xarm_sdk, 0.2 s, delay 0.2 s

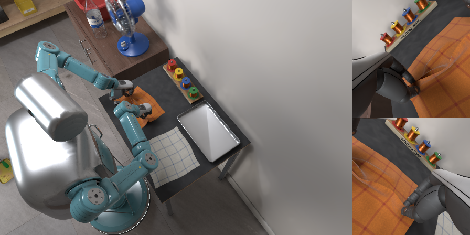R 389 168 39, -1 0 -100, 99 12 -1, 0, tips 14 33 124, 18 46 124, 7 45 63. L 363 345 31, 0 0 -100, -99 -12 0, 0, tips 16 -39 122, 17 -54 124, 7 -45 63. Base. Camera 260 -483 1250, 20 41 -89, 89 -46 -2
right.set_servo_cartesian([389.3, 167.7, 39.4, -179.7, -0.1, 97.0])
right.set_gripper_position(0)
right.move_thumb(14.3, 33.1, 124.1)
right.move_index(17.5, 45.7, 123.8)
right.move_middle(6.6, 44.8, 62.9)
left.set_servo_cartesian([362.6, 345.2, 30.9, -179.7, -0.1, -83.2])
left.set_gripper_position(0)
left.move_thumb(16.2, -39.4, 122.5)
left.move_index(17.3, -54.5, 123.6)
left.move_middle(6.9, -44.9, 62.8)
base.move(0.0, 0.0, 0.0)

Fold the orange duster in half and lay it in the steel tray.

right.set_servo_cartesian([389.9, 166.0, 55.2, -179.7, 0.0, 97.1])
right.move_thumb(16.6, 52.1, 117.8)
right.move_index(21.0, 29.5, 115.4)
right.move_middle(6.6, 44.6, 62.6)
left.set_servo_cartesian([362.0, 347.1, 54.0, -179.8, -0.1, -83.2])
left.move_thumb(17.1, -52.3, 117.5)
left.move_index(19.0, -42.5, 118.6)
left.move_middle(6.9, -44.7, 63.4)
